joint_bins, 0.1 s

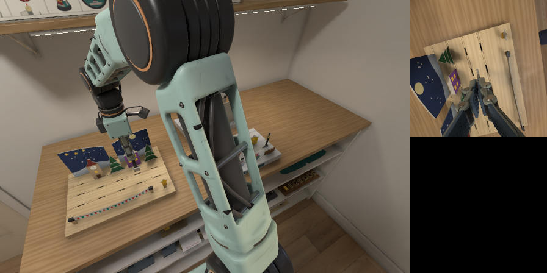R joints -10 21 8 100 -3 58 -71, 490 135 157, 0 1 -100, -100 1 0, 2. Torso joints 344. Base. Head -27 43. Camera -6 97 636, 66 -33 -68, -45 -89 0

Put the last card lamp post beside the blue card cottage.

136 122 126 136 129 125 118 0 128 128 128 128 128 128
